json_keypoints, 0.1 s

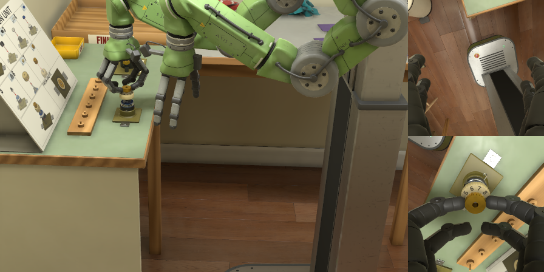R 489 -133 71, 0 0 -100, 85 53 0, 21, tips 19 -19 131, 18 18 131, -18 14 130, -18 -14 130. L 344 118 147, 4 -8 -100, -34 -94 6, 126, tips 18 74 147, 18 -74 147, -18 -74 147, -18 74 147. Base. Camera 329 1454 795, -3 -88 -48, -100 2 2
{"right": {"points": [489.1, -133.0, 191.2, 472.0, -143.3, 71.1, 506.7, -121.9, 71.3], "thumb": [18.6, -18.7, 130.8], "index": [18.4, 18.0, 131.5], "middle": [-18.4, 13.6, 129.5], "ring": [-18.4, -14.0, 129.9]}, "left": {"points": [339.5, 128.1, 266.6, 318.9, 49.8, 151.7, 369.0, 186.8, 142.4], "thumb": [18.4, 74.0, 146.6], "index": [18.4, -74.1, 146.5], "middle": [-18.4, -74.1, 146.5], "ring": [-18.4, 74.1, 146.5]}, "base": [0.0, 0.0, 0.000]}

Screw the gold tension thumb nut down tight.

{"right": {"points": [480.3, -135.1, 191.6, 467.9, -135.6, 71.5, 493.4, -134.2, 71.6], "thumb": [18.6, -17.7, 129.9], "index": [18.4, 13.1, 129.4], "middle": [-18.4, 13.4, 129.4], "ring": [-18.4, -14.2, 130.1]}, "left": {"points": [339.6, 128.0, 266.5, 319.0, 49.9, 151.6, 369.0, 186.8, 142.4]}, "base": [-0.1, 0.1, 0.000]}
